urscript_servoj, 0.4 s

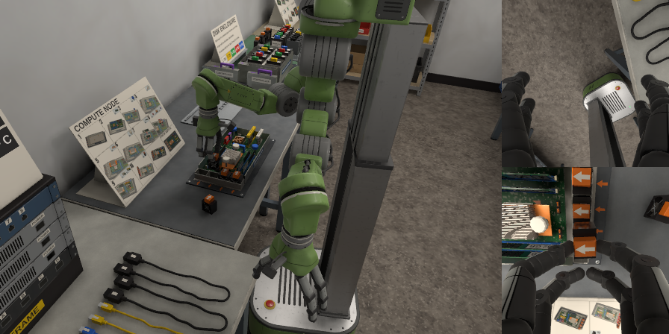R joints -38 -4 40 81 107 163 62, 400 51 120, -1 0 -100, 15 99 0, 21, tips 18 -18 146, 18 18 147, -18 8 144, -18 -9 143. L joints 85 -15 76 55 68 -157 127, 115 607 179, 0 0 -100, 81 -58 0, 126, tips 18 74 147, 18 -74 147, -18 -74 147, -18 74 147. Torso joints 757. Base. Camera 157 1145 863, 8 -81 -58, -99 -12 4
servoj([-0.6551, -0.0646, 0.7010, 1.4176, 1.8597, 2.8528, 1.0908]) # right
rq_move(213) # right
set_thumb([0.018, -0.018, 0.146]) # right
set_index([0.018, 0.018, 0.147]) # right
set_middle([-0.018, 0.008, 0.144]) # right
set_ring([-0.018, -0.009, 0.143]) # right
servoj([1.4909, -0.2668, 1.3265, 0.9650, 1.1880, -2.7393, 2.2152]) # left
rq_move(0) # left
set_thumb([0.018, 0.074, 0.147]) # left
set_index([0.018, -0.074, 0.147]) # left
set_middle([-0.018, -0.074, 0.147]) # left
set_ring([-0.018, 0.074, 0.147]) # left
set_torso([0.757])
set_base([0.000, 0.000, 0.0000])

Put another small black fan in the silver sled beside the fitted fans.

servoj([-0.6286, -0.0031, 0.5153, 1.5086, 1.9563, 2.7385, 1.2195]) # right
rq_move(243) # right
set_thumb([0.018, -0.015, 0.146]) # right
set_index([0.018, 0.013, 0.146]) # right
set_middle([-0.018, 0.014, 0.146]) # right
set_ring([-0.018, -0.014, 0.146]) # right
servoj([1.4914, -0.2670, 1.3260, 0.9663, 1.1877, -2.7391, 2.2143]) # left
set_base([0.000, 0.000, 0.0001])
